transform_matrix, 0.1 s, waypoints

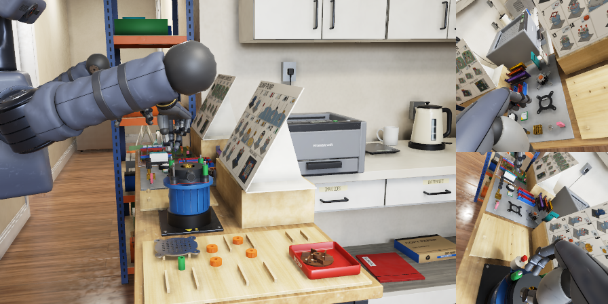R 444 -46 217, 2 1 -100, 72 69 2, 26, tips 14 27 125, 24 67 126, 6 68 125, -10 41 58, -22 39 53. L 472 306 239, 0 0 -100, -100 0 0, 96, tips 15 12 123, 21 -106 124, 4 -106 125, -13 -107 122, -28 -104 102. Base. Camera -62 -1149 446, 52 83 -20, 85 -53 -1
right matrix: -0.691 0.722 0.015 0.444 0.722 0.691 0.008 -0.046 -0.005 0.017 -1.000 0.217; gripper: 0.026; thumb: 0.014 0.027 0.125; index: 0.024 0.067 0.126; middle: 0.006 0.068 0.125; ring: -0.010 0.041 0.058; little: -0.022 0.039 0.053
left matrix: 0.000 -1.000 -0.001 0.472 -1.000 0.000 -0.001 0.306 0.001 0.001 -1.000 0.239; gripper: 0.096; thumb: 0.015 0.012 0.123; index: 0.021 -0.106 0.124; middle: 0.004 -0.106 0.125; ring: -0.013 -0.107 0.122; little: -0.028 -0.104 0.102
base: 0.000 0.000 0.000

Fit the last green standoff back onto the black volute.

right matrix: -0.681 0.733 0.009 0.423 0.733 0.681 0.008 -0.098 0.000 0.012 -1.000 0.224; gripper: 0.029; thumb: 0.014 0.026 0.125; index: 0.024 0.069 0.126; middle: 0.006 0.069 0.125; ring: -0.010 0.040 0.062; little: -0.021 0.039 0.056
left matrix: 0.000 -1.000 -0.001 0.472 -1.000 0.000 0.000 0.304 0.000 0.001 -1.000 0.239
base: 0.000 0.000 -0.001
